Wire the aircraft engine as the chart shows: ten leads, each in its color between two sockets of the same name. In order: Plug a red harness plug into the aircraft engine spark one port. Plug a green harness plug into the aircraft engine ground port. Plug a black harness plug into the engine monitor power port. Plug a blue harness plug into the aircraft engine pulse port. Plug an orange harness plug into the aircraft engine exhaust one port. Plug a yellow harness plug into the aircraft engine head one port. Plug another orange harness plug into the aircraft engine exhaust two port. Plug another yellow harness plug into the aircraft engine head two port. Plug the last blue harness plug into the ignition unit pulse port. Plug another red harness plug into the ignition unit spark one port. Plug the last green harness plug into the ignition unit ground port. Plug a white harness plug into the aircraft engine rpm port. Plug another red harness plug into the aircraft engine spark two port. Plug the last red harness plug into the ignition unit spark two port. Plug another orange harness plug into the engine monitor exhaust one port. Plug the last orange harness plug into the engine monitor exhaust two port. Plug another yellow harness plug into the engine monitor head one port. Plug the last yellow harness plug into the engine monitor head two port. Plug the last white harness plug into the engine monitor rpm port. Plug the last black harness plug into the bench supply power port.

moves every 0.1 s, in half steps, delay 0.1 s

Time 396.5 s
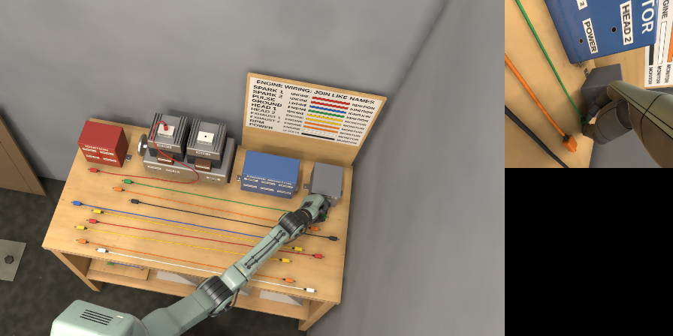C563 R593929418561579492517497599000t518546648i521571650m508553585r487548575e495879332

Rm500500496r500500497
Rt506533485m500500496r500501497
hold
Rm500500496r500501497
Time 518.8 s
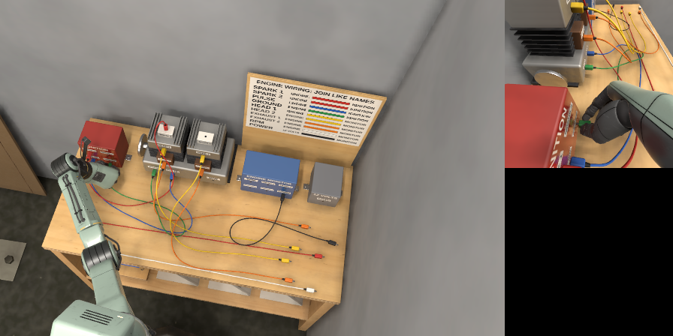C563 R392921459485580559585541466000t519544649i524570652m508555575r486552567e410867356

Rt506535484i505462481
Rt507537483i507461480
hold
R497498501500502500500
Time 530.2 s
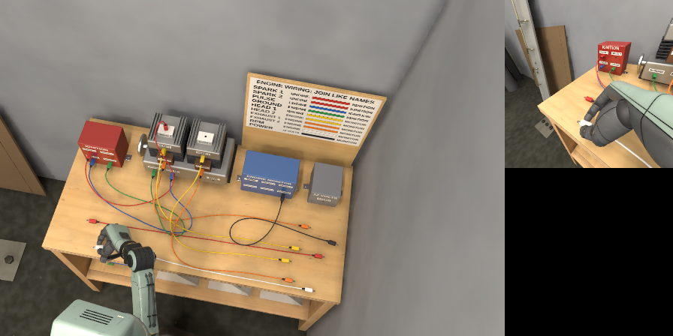C563 R395919382440579488486504599001t520542648i522571650m508553579r486551570e447905278

R507456499503536497500t502516495i502483494
R514444502504546495500t503519493i503479492m500500498r500501498
R525436507505552493500t504523491i505476490
R536436511506556496500t504528489i505472488
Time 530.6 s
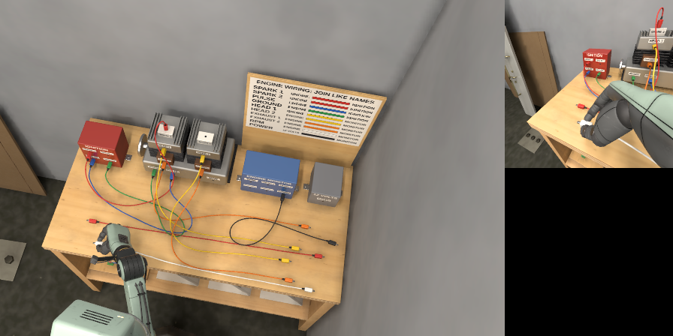C563 R398908383442581508515501599000t519543648i522570650m508554577r486552568e449904274

R547436516506558496500t505531487i504468485
R556436522507558494500t507531486i501467483m500501499
R562440527505558493500t510531486
R565444530505560493500t511531486
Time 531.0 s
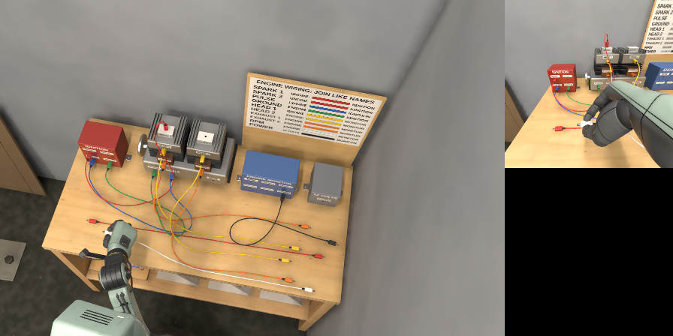C563 R410894388454581536557495582000t516544647i523570650m508554576r486552568e448905280

R571448533505560493500
R576452535505558493500
R587462542505558493500
R595474548502558494500
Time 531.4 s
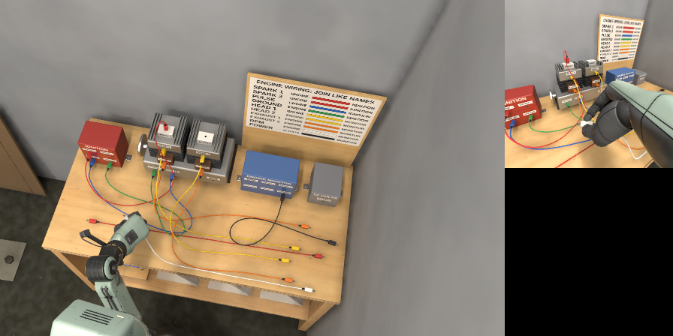C563 R428882396478580555587490549000t517544647i523570650m508554576r486552568e441904295

R600496550502552494500
R603520549504546495500t512531486i506467484
R599542547504542495500
R592558544502538494500
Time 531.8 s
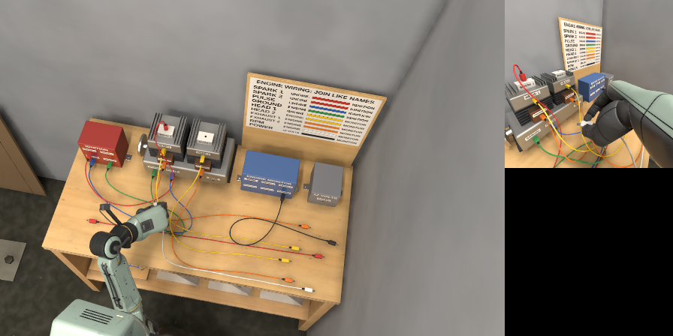C563 R451883407502579561598487513000t518544647i521570650m508554576r486552568e440903305

R587572542502536494500
R583580540502536494500
R579586539502534494500
R574588541503530497500t504532486
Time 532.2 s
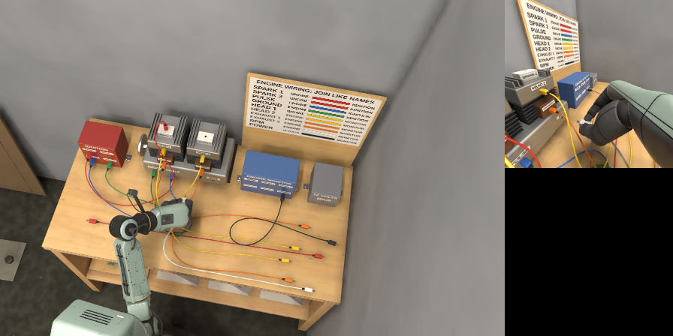C563 R470899417521577560598484486000t523543648i521570650m508554576r486552568e442902309

R566584548503526499500
R556576557501520498500
R537556560
R519536556498504499500t502534485i507466483
